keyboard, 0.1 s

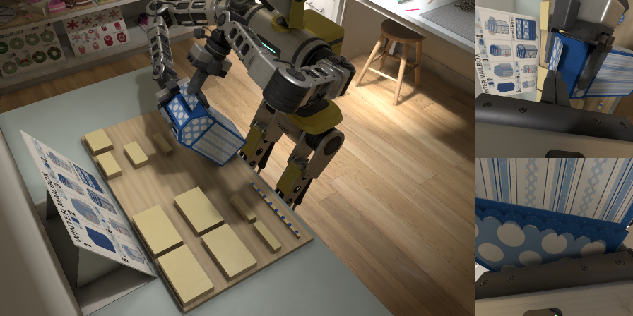R -127 794 997, 43 0 -90, 86 -29 41, 105. L -113 726 1013, -51 82 -25, 74 57 35, 0. Base. Camera 1018, 1 70 72, 100 -2 0

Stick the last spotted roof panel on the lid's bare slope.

R> x35 L> f3
